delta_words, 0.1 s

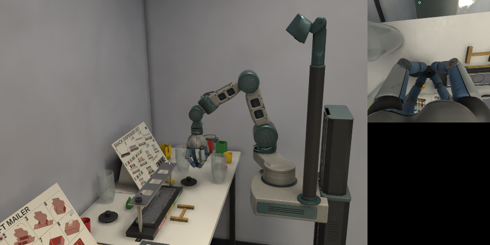R 44 698 1671, 0 100 0, -91 0 -41, 22, tips 0 -20 157, 21 0 157, 0 21 157, -20 0 157. Base. Camera 851, -1 28 96, 100 4 0

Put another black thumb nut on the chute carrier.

R left 22 up 16 ccw 16 close 15t500519490i471500483m500472483r530500482 B500500500
